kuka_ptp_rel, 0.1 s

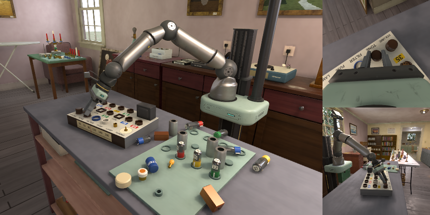R joints 48 54 38 81 116 -23 39, 723 -303 76, 57 -20 -79, -33 -94 0, 30. Torso joints 475. Base. Camera 1118 555 460, -67 -65 -37, -70 71 2

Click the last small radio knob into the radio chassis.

PTP_REL {A1 -0.02, A2 0.11, A3 0.18, A4 -0.24, A5 0.23, A6 -0.53, A7 -0.27}
GRIP(45.0)
